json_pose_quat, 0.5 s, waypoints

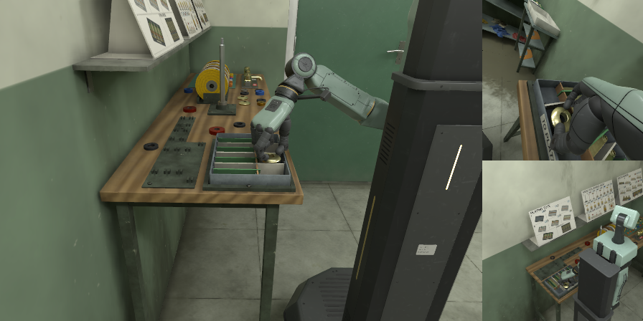R -6 385 33, -2 2 -100, -71 71 2, 22, tips 22 28 129, 22 83 131, 8 54 76, -14 52 68. Base. Camera -821 479 407, 90 -1 -43, 0 -100 2
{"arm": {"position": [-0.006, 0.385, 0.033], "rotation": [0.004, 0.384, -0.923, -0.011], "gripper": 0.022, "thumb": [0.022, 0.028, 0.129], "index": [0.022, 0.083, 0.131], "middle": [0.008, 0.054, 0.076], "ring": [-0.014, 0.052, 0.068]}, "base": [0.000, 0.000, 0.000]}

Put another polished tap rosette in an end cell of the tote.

{"arm": {"position": [-0.006, 0.385, 0.034], "rotation": [0.003, 0.384, -0.923, -0.008], "gripper": 0.027, "thumb": [0.022, 0.024, 0.129], "index": [0.023, 0.087, 0.130], "middle": [0.008, 0.052, 0.085], "ring": [-0.014, 0.049, 0.076]}}
